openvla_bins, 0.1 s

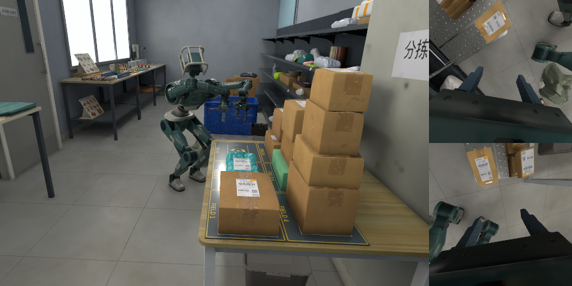R 69 -179 2180, -6 98 16, 1 16 -99, 84. L 224 -210 2304, 0 93 36, -71 -25 66, 74. Base. Camera 1307, 3 -94 -34

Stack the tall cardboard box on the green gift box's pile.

128 134 130 128 128 128 195 128 135 130 128 128 128 171 128 128 128
